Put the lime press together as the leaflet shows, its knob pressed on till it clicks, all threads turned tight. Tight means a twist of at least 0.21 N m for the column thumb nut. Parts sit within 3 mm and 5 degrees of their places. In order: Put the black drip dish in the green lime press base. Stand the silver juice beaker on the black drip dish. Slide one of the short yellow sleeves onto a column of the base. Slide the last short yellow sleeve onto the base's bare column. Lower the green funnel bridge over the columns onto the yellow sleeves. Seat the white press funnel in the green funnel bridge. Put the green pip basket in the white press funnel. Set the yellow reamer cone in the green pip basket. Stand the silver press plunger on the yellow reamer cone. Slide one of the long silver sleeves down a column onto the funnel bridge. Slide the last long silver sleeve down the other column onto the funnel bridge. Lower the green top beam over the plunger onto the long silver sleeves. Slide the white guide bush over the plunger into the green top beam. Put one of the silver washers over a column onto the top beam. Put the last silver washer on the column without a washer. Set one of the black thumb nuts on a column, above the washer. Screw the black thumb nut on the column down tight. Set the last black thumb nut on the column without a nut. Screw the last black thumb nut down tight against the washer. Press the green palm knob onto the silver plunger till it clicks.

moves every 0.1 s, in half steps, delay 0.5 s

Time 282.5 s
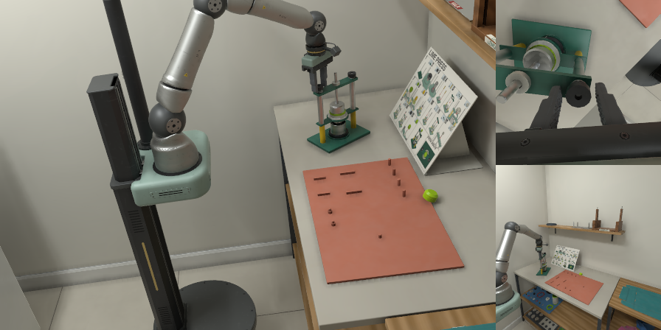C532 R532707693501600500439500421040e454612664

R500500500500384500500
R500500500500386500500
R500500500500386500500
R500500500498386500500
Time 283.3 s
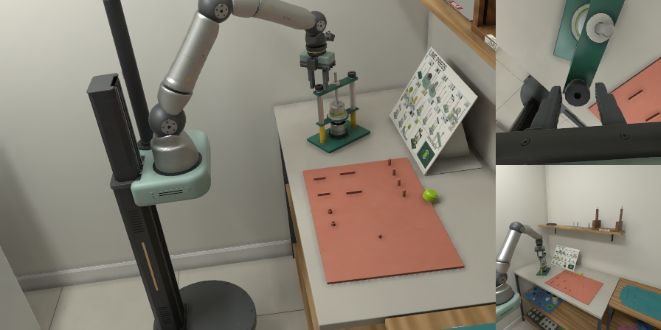C532 R532707693500600501589500454040e458612654

R500502500500386500500
R500500500500384500500
R500500500500392500500
R500500500500434502500
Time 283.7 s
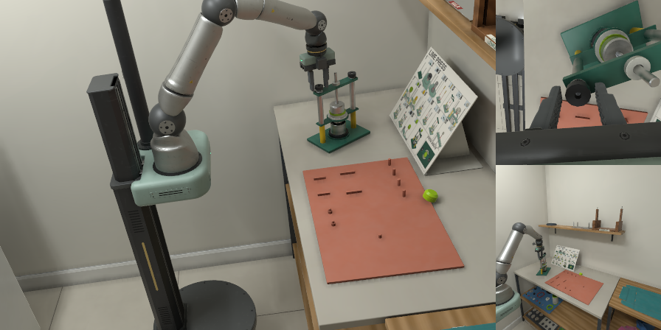C532 R532707693500600500592500539040e461614649

hold
R500500500500498500500
R500500500
R500500500500500500480
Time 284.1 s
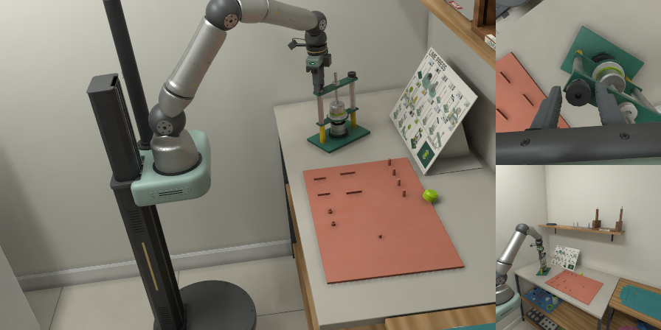C532 R532707693500600500529500596040e464615643

hold
hold
hold
R500500500500508500500
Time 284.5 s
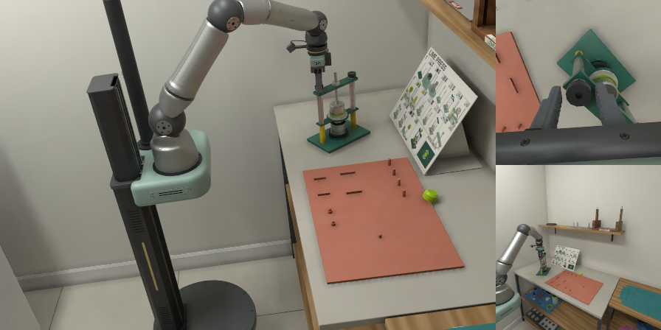C532 R532707693499600500510500599040e465616641

R498500500500546500500
R498500500500588500500
R498500502500606500500
R498500502500608500500
R498500502500608500500
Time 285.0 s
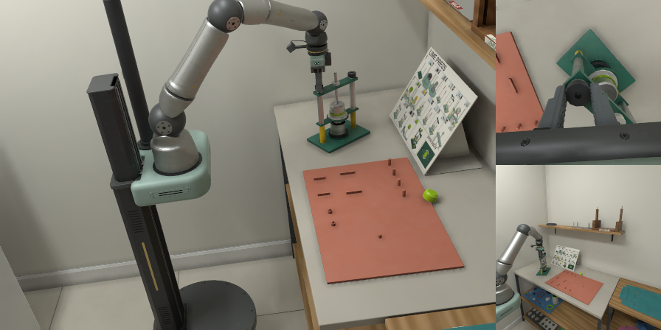C532 R532707693499600500510500599028e465616642

R498500502500610500500
R498500502500610500500
R500500502500608500500
R500500502500608500500
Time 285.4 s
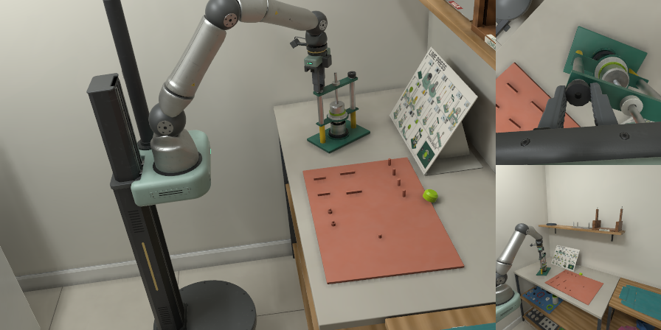C532 R532707693499600500561500579028e463615645

R500500502500608500500
R500500502500610500500
R500500502500610500500
R500500502500608500500
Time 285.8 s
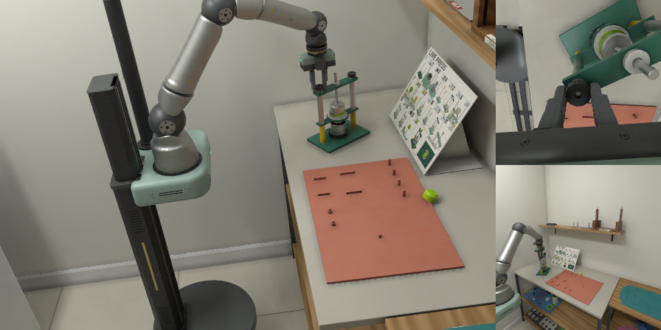C532 R532707693499600501600500508028e460613650

R500500502498608500500
R502500502498608500500
R502500500500610500500
R502500500500610498500
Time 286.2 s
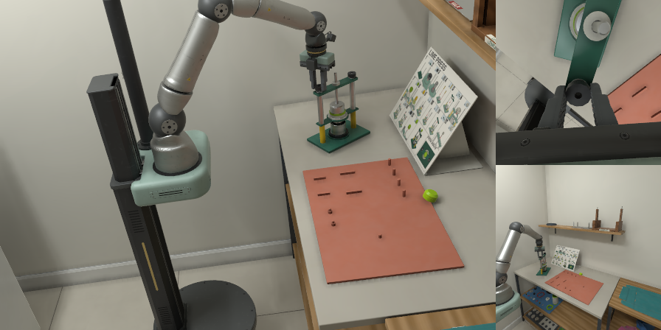C532 R532707693500600501573501432028e458612655

R502500500500610500500
R500500500500610500500
R500500500500608500500
R500500500500608500500
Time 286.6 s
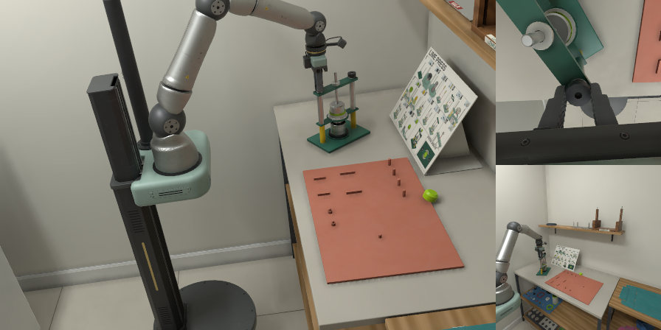C532 R532707693500600500499500400028e456612660

R500500500498608500500
R500500498500610500500
R500500498500610500500
R500500498500610500500
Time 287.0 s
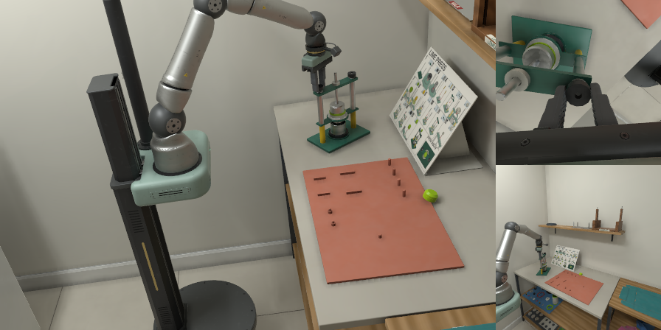C532 R532707693500600500425500434028e454612664

R498500500500602500500
R498500500500562500500
R498500500500520500500
hold
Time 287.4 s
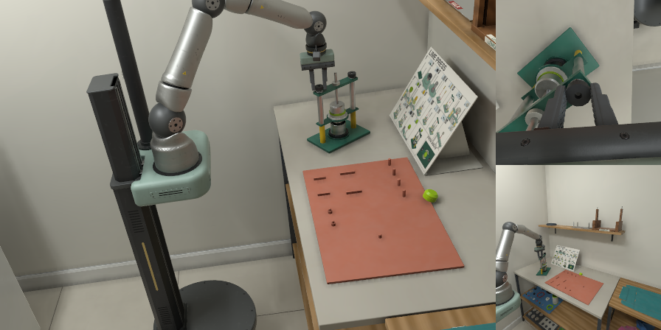C532 R532707693500600500401500510028e452613669

hold
R498500500500472502512
R498500500500440500500
R498500500500414500500
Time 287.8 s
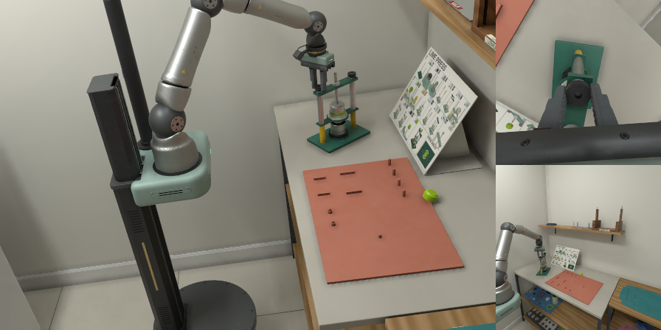C532 R532707693500600500429500571028e451614673

R500500498498398500500
R502500500500390500500
R500498500500388500500
R500500500500388500500
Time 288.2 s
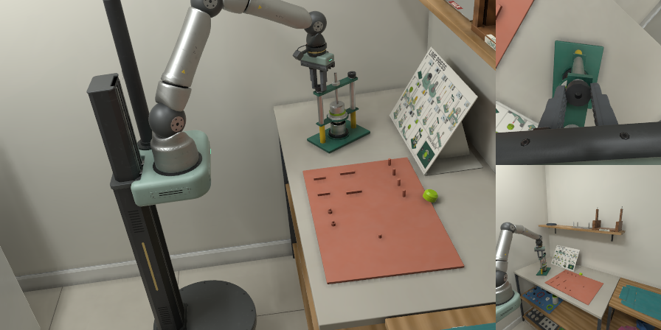C532 R532707693500600500425500566030e451614673

R500500500500390500500
R500500500500390500500
R500500500500390500500
R502500500500390500500
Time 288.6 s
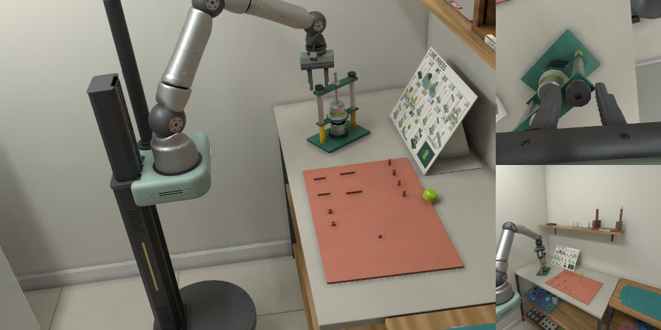C532 R532708693500600499400500499040e452613669

R500500500500390500500
R500500500500388500500
R500500500498388500500
R500500500498388500500
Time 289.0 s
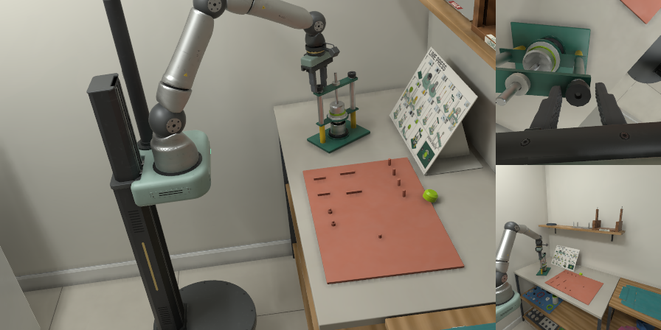C532 R532707693501600500435500424040e454612663

R500500500500390500500
R500500500500390500500
R500500500500390500500
R500500500500388502500
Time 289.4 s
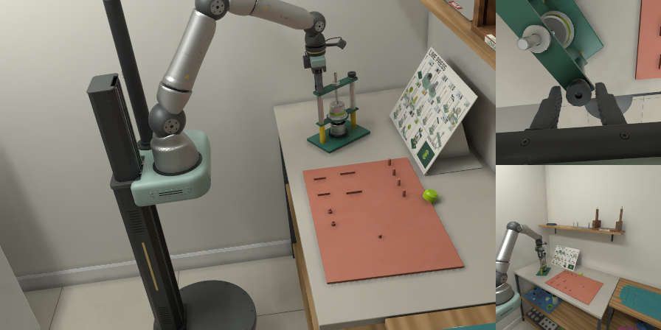C532 R532707693501600501514500401040e456612658

R500500500500388500500
R500500500500390500500
R498500500500390500500
R500502500500390500500
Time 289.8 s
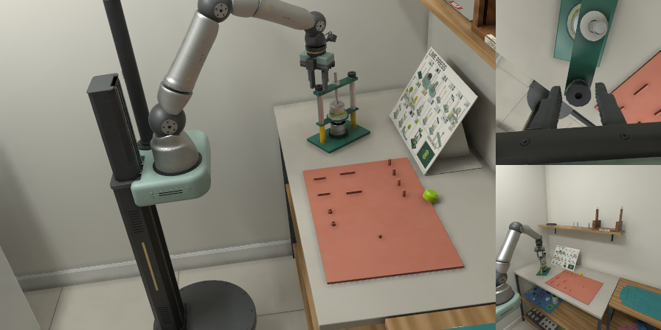C532 R532707693501600501583500445040e458612654

R500502500500390500500e509506483
R500500500500388500500
R500498500500388500500
R500500498500390500500
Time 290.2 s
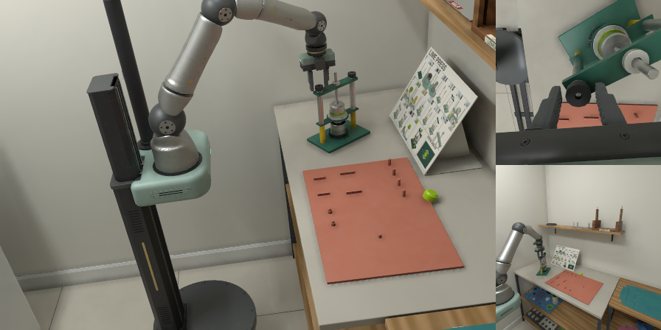C532 R532707693500600501597500526040e461614649

R500502500500398500500
R500500502500436500500
R500500500500478500500
hold
